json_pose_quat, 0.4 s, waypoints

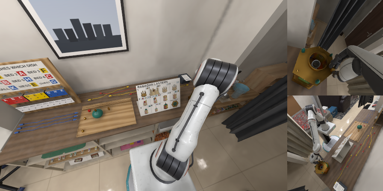R 425 -551 950, 0 0 -100, -42 -91 0, 6, tips 13 54 176, 40 77 178, 14 86 177, -14 58 88, -31 58 79. Base. Head -15 48. Camera 17 134 1597, 65 -17 -74, -26 -97 0
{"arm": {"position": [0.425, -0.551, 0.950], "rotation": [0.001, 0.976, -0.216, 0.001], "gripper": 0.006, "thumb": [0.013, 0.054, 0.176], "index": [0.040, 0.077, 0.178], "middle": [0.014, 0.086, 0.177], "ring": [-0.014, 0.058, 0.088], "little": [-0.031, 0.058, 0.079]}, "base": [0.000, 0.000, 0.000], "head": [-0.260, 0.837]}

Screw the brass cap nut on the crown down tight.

{"arm": {"gripper": 0.000, "thumb": [0.026, 0.068, 0.173], "index": [0.033, 0.072, 0.176], "middle": [0.011, 0.074, 0.174], "little": [-0.030, 0.058, 0.079]}, "head": [-0.261, 0.837]}
